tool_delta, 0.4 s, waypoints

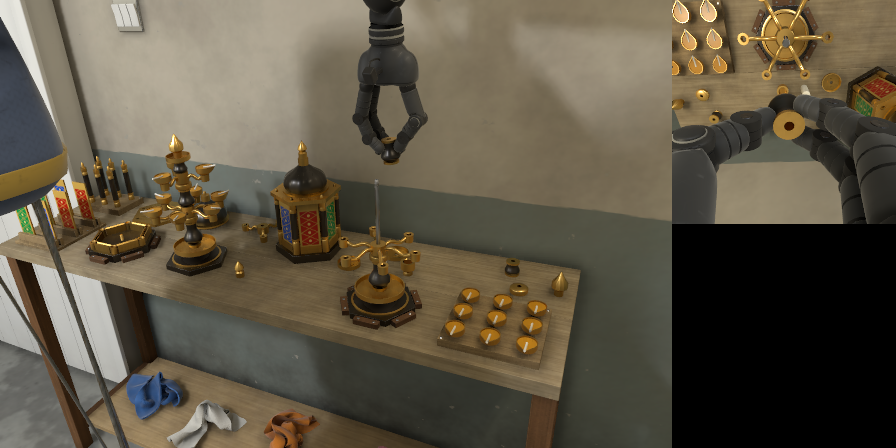R 84 317 989, 3 100 5, -85 0 53, 12, tips 0 -18 176, 15 18 178, -15 16 178. Camera 643, -3 44 90, 100 6 0

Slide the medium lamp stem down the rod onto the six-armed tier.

R540496499494503500488t500507498i500492497m500494497
